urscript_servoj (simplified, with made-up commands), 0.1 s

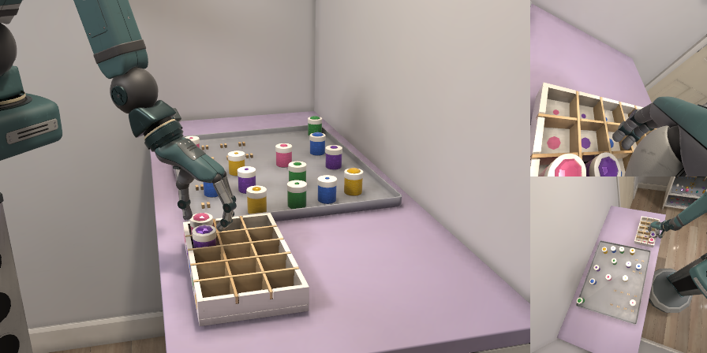R joints 87 30 131 -18 0, 102 -466 86, 0 0 -100, 5 -100 0, 57, tips 14 11 124, 21 82 125, 4 83 125. Torso joints 659. Base. Camera -596 -1022 504, 79 49 -37, 52 -85 -2
servoj([1.5134, 0.5259, 2.2837, -0.3153, 0.0045])
rq_move(103)
set_thumb([0.014, 0.011, 0.124])
set_index([0.021, 0.082, 0.125])
set_middle([0.004, 0.083, 0.125])
set_torso([0.659])
set_base([0.000, 0.000, 0.0000])

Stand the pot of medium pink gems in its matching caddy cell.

servoj([1.4429, 0.4552, 2.3036, -0.2637, 0.0029])
rq_move(92)
set_thumb([0.014, 0.009, 0.124])
set_index([0.021, 0.085, 0.125])
set_middle([0.004, 0.086, 0.125])
set_base([0.000, 0.000, -0.0004])
